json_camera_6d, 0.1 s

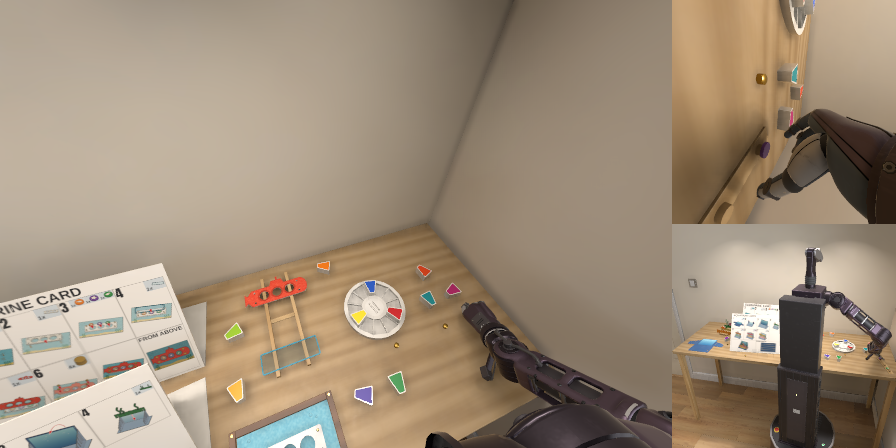R 408 261 700, 61 16 78, -57 -59 57, 47, tips 13 -2 105, 13 80 105, 5 37 62, -9 34 56, -18 33 50. Base. Camera 723, 0 -70 -71
{"arm": {"position": [0.408, 0.261, 0.700], "rotation": [-0.550, 0.793, 0.262, -0.574, -0.586, 0.571], "gripper": 0.047, "thumb": [0.013, -0.002, 0.105], "index": [0.013, 0.080, 0.105], "middle": [0.005, 0.037, 0.062], "ring": [-0.009, 0.034, 0.056], "little": [-0.018, 0.033, 0.050]}, "base": [0.000, 0.000, 0.000]}

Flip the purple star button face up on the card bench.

{"arm": {"position": [0.406, 0.265, 0.707], "rotation": [-0.476, 0.809, 0.346, -0.574, -0.583, 0.574], "gripper": 0.032, "thumb": [0.012, 0.009, 0.105], "index": [0.013, 0.067, 0.105], "middle": [0.005, 0.037, 0.062], "ring": [-0.009, 0.034, 0.056], "little": [-0.018, 0.033, 0.050]}, "base": [0.000, 0.000, 0.000]}
